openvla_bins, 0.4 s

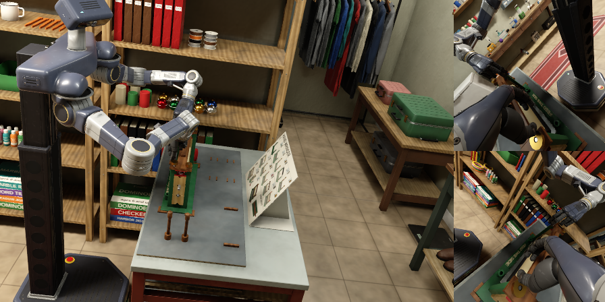R -216 21 1802, -14 88 46, -25 -48 84, 31, tips 24 29 123, 24 74 125, 7 75 125, -10 40 66, -21 39 59. L -223 -107 2042, -13 88 46, 27 -42 87, 32, tips 11 -27 123, 24 -74 126, 6 -74 125, -10 -40 66, -21 -39 59. Base. Camera 1114, 14 -88 -46

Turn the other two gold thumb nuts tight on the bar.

136 135 118 128 128 128 108 122 123 128 128 128 128 128 128 128 128 128 128 128 128 128 129 121 143 128 128 128 107 130 131 128 128 128 128 128 128 128 128 128 128 128 128 128 128 128 128
